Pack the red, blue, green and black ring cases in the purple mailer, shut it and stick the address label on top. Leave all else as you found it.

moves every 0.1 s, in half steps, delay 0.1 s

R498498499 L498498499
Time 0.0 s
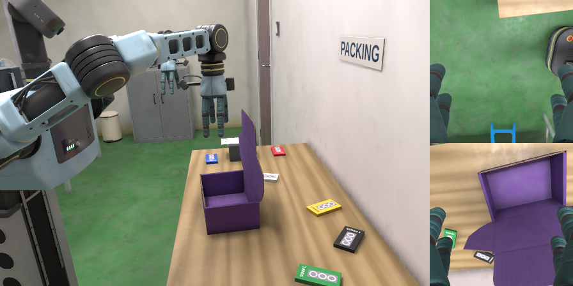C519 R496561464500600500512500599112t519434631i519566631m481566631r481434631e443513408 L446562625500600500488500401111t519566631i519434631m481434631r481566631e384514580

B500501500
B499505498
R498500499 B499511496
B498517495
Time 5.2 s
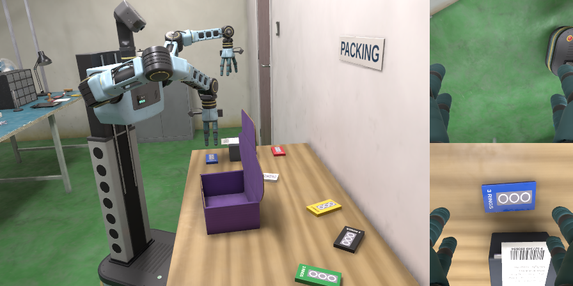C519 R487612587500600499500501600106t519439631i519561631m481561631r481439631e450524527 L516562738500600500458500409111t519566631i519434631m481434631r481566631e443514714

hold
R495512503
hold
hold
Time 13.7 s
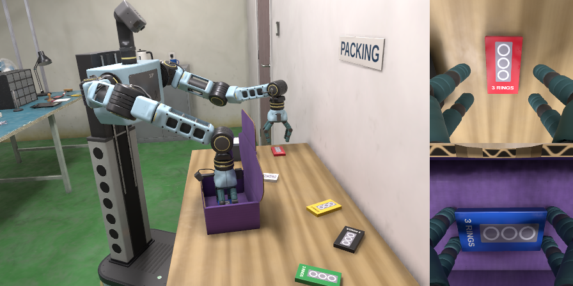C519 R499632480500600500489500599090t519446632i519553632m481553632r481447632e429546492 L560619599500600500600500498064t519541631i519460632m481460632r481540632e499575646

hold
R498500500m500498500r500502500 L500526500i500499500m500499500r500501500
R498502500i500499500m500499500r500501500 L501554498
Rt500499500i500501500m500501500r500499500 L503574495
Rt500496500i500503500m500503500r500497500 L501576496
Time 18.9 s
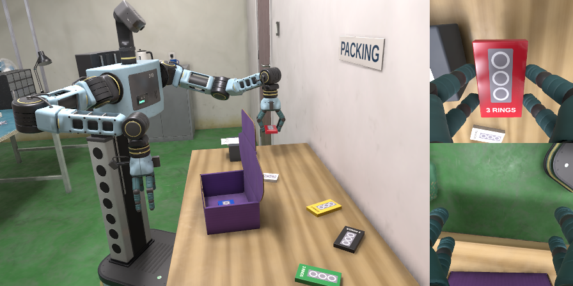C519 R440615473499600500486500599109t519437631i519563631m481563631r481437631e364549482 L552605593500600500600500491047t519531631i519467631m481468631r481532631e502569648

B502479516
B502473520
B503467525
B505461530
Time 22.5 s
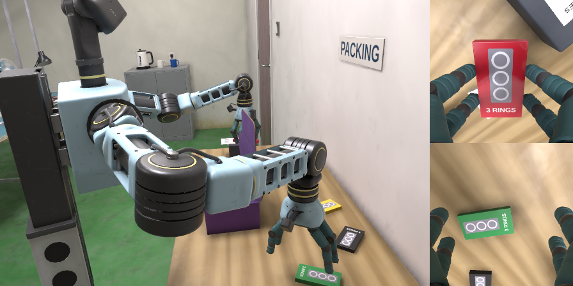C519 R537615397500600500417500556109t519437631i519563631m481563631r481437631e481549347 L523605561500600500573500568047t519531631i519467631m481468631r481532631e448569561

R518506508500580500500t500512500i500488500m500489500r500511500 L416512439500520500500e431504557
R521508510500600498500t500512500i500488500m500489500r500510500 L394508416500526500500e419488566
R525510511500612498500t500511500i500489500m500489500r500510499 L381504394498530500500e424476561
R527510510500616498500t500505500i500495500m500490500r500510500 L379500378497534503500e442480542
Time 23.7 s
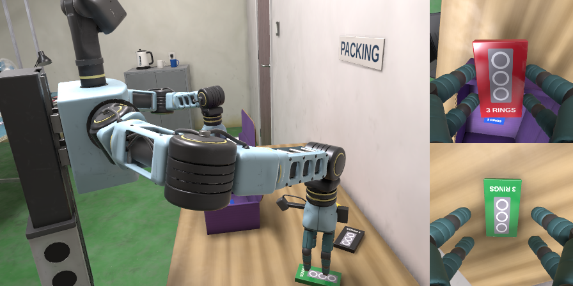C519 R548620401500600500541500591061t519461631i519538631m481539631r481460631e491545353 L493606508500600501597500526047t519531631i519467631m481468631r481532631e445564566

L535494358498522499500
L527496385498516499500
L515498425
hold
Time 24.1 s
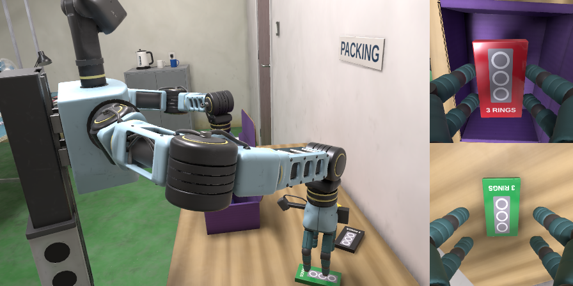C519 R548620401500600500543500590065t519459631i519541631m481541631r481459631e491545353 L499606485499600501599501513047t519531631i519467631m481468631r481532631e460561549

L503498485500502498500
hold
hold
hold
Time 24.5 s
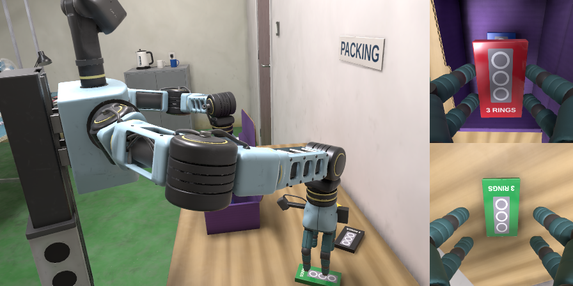C519 R548620401500600500543500590065t519459631i519541631m481541631r481459631e491545354 L500606480500600500599500511047t519531631i519467631m481468631r481532631e462561545

L498528500
L498560500498502500500
L499590502
L498606500
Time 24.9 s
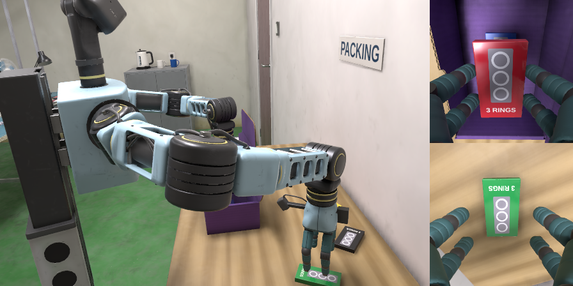C519 R548620401500600500543500590065t519459631i519541631m481541631r481459631e491545353 L500611479500600500599500510047t519531631i519467631m481468631r481532631e461562545

L498600500500500498500
L496584501
L496554501
hold
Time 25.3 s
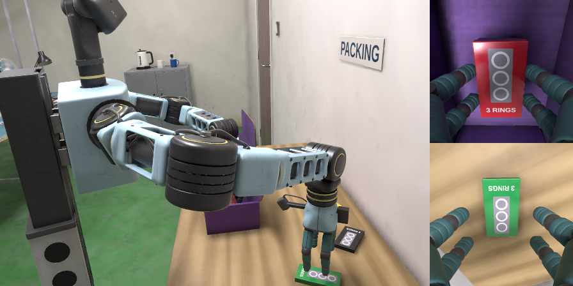C519 R548620401500600500543500590065t519459631i519541631m481541631r481459631e491545353 L500627479500600500599500510047t519531631i519467631m481468631r481532631e460569544

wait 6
L499498502
hold
hold
hold
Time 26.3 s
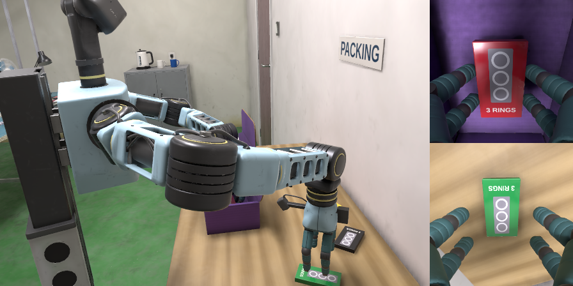C519 R548620401500600500543500590065t519459631i519541631m481541631r481459631e491545353 L500629480500600500599500510047t519531631i519467631m481468631r481532631e459570544

R497526503m500499500 L498502500t500499500m500503500r500497500
R495554503 L498504500i500501500m500501500r500499500
R495572503e515518511 Lt500501500i500499500m500499500r500501500e500502498
R494574501 Lt500503500i500497500m500497500r500503500
R494554501501498498500 Lt500505500i500495500m500495500r500505500
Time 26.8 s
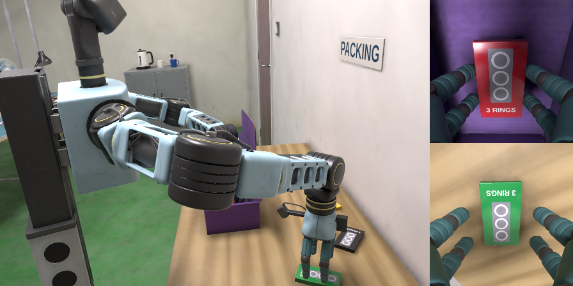C519 R547626401500600500543500590066t519459631i519541631m481541631r481459631e492545355 L500629480500600500599500510048t519532631i519467631m481467631r481532631e459570544

L498496500t500509500i500491500m500491500r500508500
L496470501t500507500i500494500m500494500
L497436503i500497500
Rm500501500 L492396510500498500500
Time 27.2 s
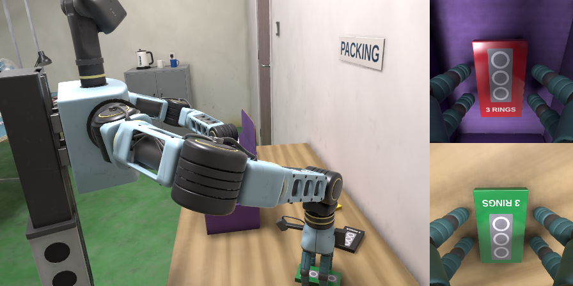C519 R547633401500600500542500591066t519459631i519541631m481540631r481459631e493547355 L500628480500600500599500510064t519540631i519460631m481460631r481539631e459570544

L484368520500496500500
Rt500501500 L473364550500488502500
L462374583500482502500e470430575
L460396618500474502500e445438597
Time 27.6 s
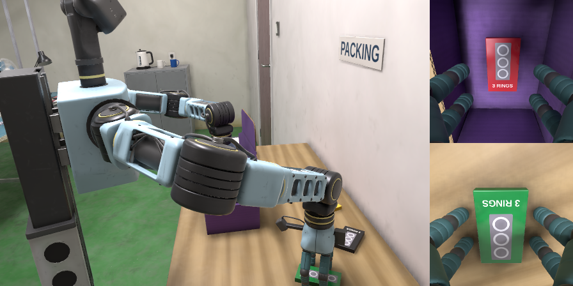C519 R547633401500600500542500591066t519459631i519541631m481540631r481459631e493548355 L499610483501600500599499513065t519541631i519459631m481460631r481541631e459563548

L465414640500468502500e426448604
L476426653500464502500e417450595
L487432657500464502500e410444589
Rm500501499 L494434660500464502500e412450574
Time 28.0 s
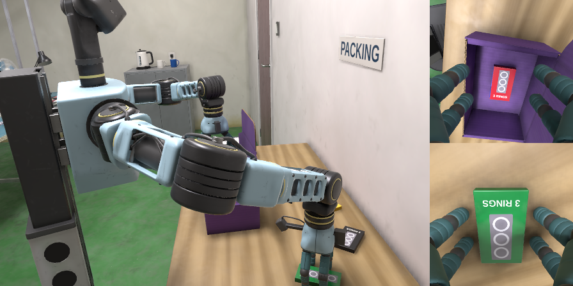C519 R547633401500600500542500591066t519459631i519541631m481541631r481459631e493547356 L494595502501600499596499528065t519541631i519459631m481460631r481541631e450554564

L496434657500466502500e418460560
L496442641500470502500e426474546
L496452616500476502500e444478532
Rm500499501 L497470577
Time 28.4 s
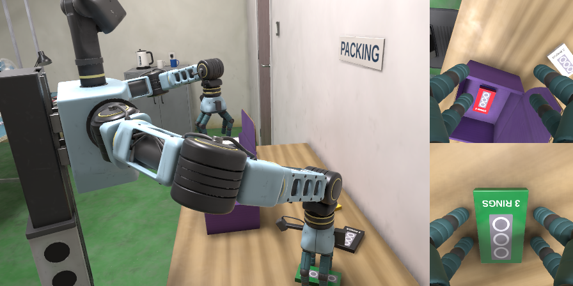C519 R547633401500600500542500591066t519459631i519541631m481541631r481459631e493547356 L494585527500600499589500545065t519541631i519459631m481460631r481541631e436547575

hold
hold
L499498504502498500500
hold
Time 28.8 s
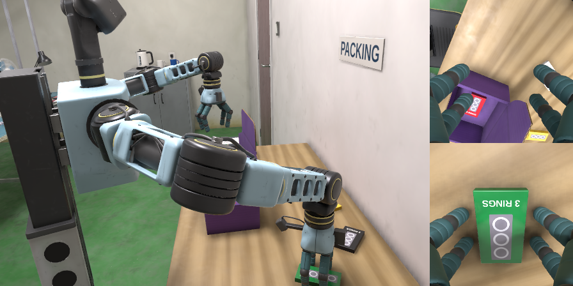C519 R547633401500600500542500591066t519459631i519541631m481541631r481459631e493548355 L494581536500600499586501551065t519541631i519459631m481460631r481541631e432545577

hold
R500502500t500507500i500494500m500495500r500506500
R501502498t500512500i500488500m500488500r500512500
Rt500502500i500497500m500497500r500503500
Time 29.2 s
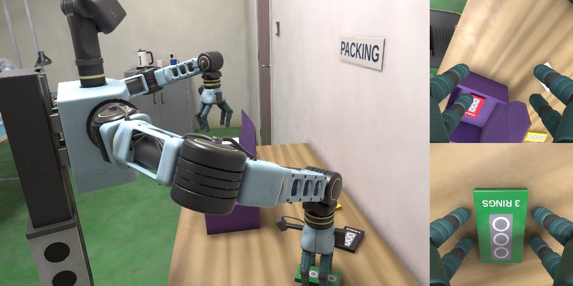C519 R547633401500600500542500591061t519461631i519538631m481539631r481461631e493548355 L494581536500600500586500552065t519541631i519459631m481460631r481541631e432545577

R502502500t500504499i500494499m500494499r500506499
R500502500t500504499i500495499m500494499r500506499
Rt500504500
Ri500495500m500495500r500506500
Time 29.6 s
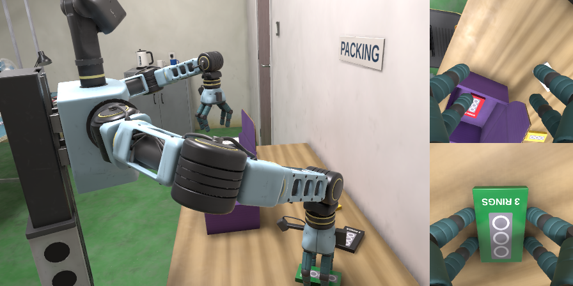C519 R548633401501600500542500591049t519467630i519532631m481532631r481467631e493548356 L494582536500600500586500552065t519541631i519459631m481460631r481541631e432545577

R498496499t500503500
R496472499500496500500
R490444502500486500500
R465418510500456500500
R435406521500426500500
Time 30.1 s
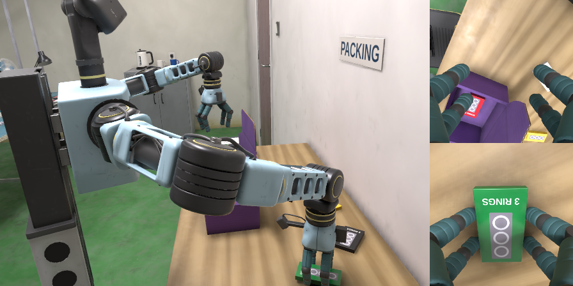C519 R547630401500600500540500592048t519468631i519532631m481532631r481468631e492547355 L494582536500600500586500552065t519541631i519459631m481460631r481541631e432545577

R402410539500408500500
R380420557498406500500
R370436577498414500500
R370446594498424500500
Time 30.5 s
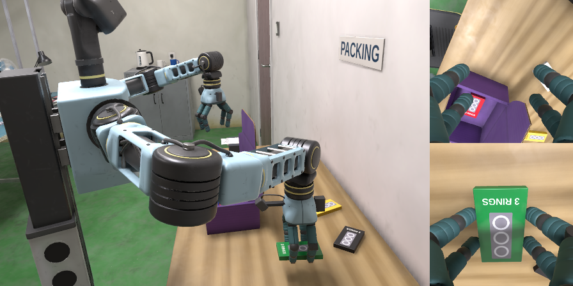C519 R535616406501600500498500600048t519468631i519532631m481532631r481468631e485547349 L494581536500600500586500552065t519541631i519459631m481460631r481541631e432545577

R378456611500432502500
R385464621500438502500e567470550 Le500500498
R396472633500440502500e592456579
R406476641500442502500
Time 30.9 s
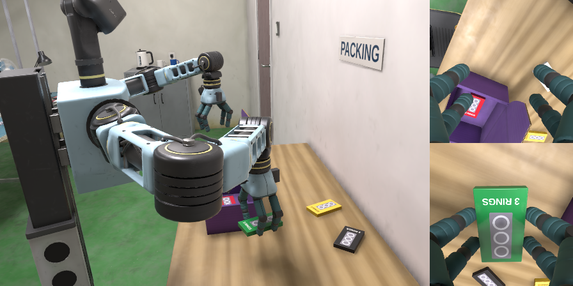C519 R516608423501600500460501592048t519468631i519532631m481532631r481468631e488546352 L494581536500600500586500552065t519541631i519459631m481460631r481541631e432545577

R418482649500440502500
R430484656500436502500
R443488661500426502500
R456492664500416502500e569470683
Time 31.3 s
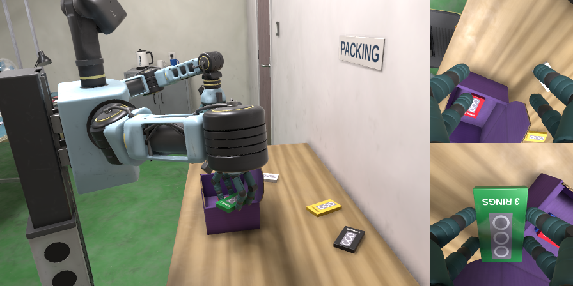C519 R504605446501600500432501574048t519468631i519532631m481532631r481468631e506537371 L494582536500600500586500552065t519541631i519459631m481460631r481541631e432545577

R473496656500404502500
R486502641502394501500
R498508607502396501500
R504510571502406501500
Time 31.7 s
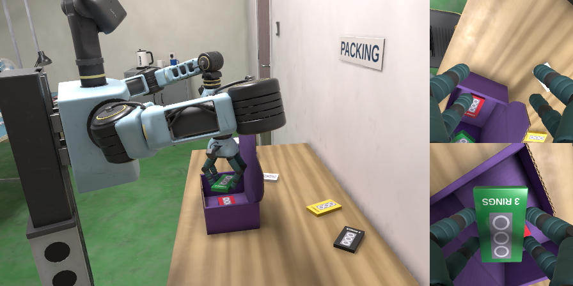C519 R499604471501600499405501533048t519468631i519532631m481532631r481468631e515534398 L494582537500600500586500552065t519541631i519459631m481460631r481541631e432545577

R505508538502434500500
hold
hold
hold
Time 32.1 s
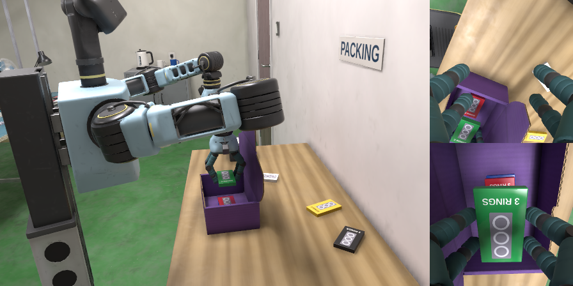C519 R500606480500600499400500492048t519468631i519532631m481532631r481468631e516536407 L494582537500600500586500552065t519541631i519459631m481460631r481541631e432545577

hold
hold
R500526498
R500552498502500501500
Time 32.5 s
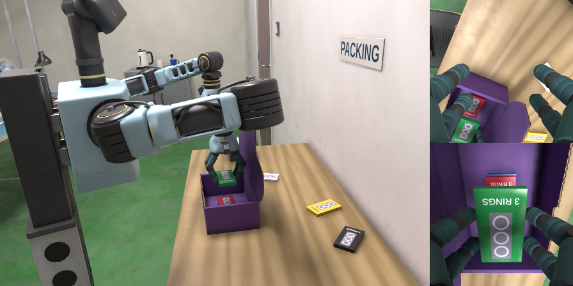C519 R500606480501600500401501490048t519468631i519532631m481532631r481468631e516536407 L494582537500600500586500552065t519541631i519459631m481460631r481541631e432545577

R500580498
R500594498
R498590499e502538518
R497576497
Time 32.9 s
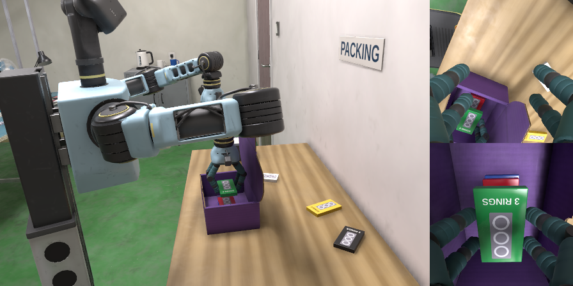C519 R500616480500600500401500490048t519468631i519532631m481532631r481468631e517541408 L494582537500600500586500552065t519541631i519459631m481460631r481541631e432545577

R497548497 L498498499
R497526497
hold
hold
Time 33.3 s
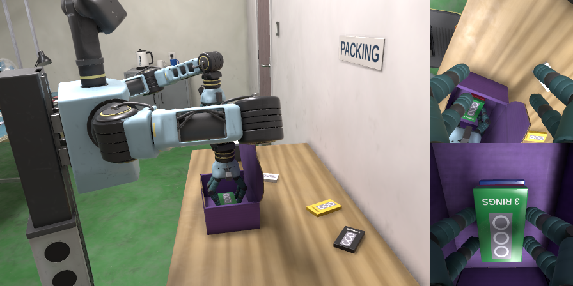C519 R500626480500600501401500490048t519468631i519532631m481532631r481468631e517545410 L494582537500600500586500552065t519541631i519459631m481460631r481541631e432545577

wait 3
R500502498t500502500i500497500m500497500r500503500
Rt500501500i500499500m500499500r500501500
R500504498t500499500i500501500m500501500r500499500
Rt500497500i500503500m500503500r500497500
Rt500495500i500505500m500505500r500495500
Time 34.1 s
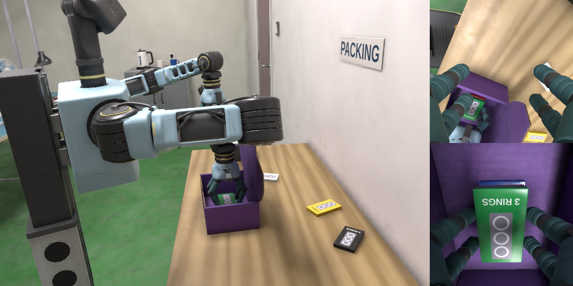C519 R500626480500600501401500490049t519467631i519532631m481533631r481467631e517545410 L493581537500600500586500552065t519541631i519459631m481460631r481541631e432545577

R498496500t500492500i500508500m500509500r500492500
R498466500t500494500m500507500r500494500
R497432497t500497500m500504500
R493394479500508500500
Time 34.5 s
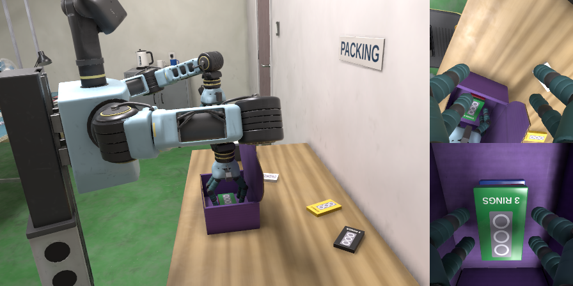C519 R500624480500600501401500490064t519460631i519539631m481540631r481460631e517545410 L494582537500600500586500552065t519541631i519459631m481460631r481541631e432545577

R490368455500516500500
R488362423498522500500
R488366396498526500500
R495378374498526500500
